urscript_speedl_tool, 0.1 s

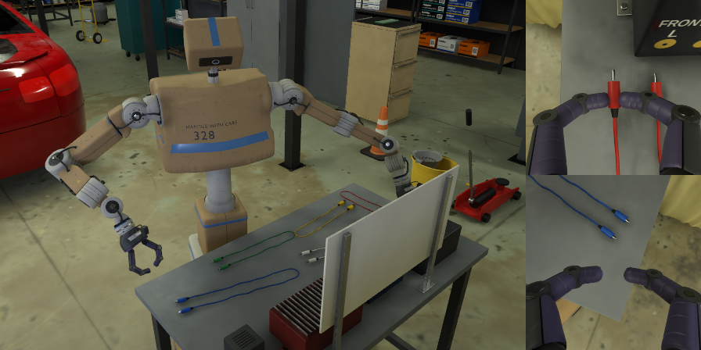R -351 953 1134, 53 79 -31, -51 0 -86, 22, tips 0 -19 130, 0 19 131. L 596 1027 1526, 34 85 -40, -76 0 -65, 8, tips 0 13 129, 0 -11 130. Base. Camera 1054, 0 48 88, 100 1 0

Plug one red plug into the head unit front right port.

speedl(in_tool([0.000, -0.004, -0.002, 0.00, 0.00, 0.00]), a=5) # right
rq_move(211) # right
set_thumb([0.000, 0.000, 0.000]) # right
set_index([0.000, 0.000, 0.000]) # right
speedl(in_tool([0.068, 0.123, -0.138, 0.00, 0.00, 0.00]), a=5) # left
rq_move(255) # left
set_thumb([0.000, 0.000, 0.000]) # left
set_index([0.000, 0.010, -0.011]) # left
set_base([0.000, 0.000, 0.00])
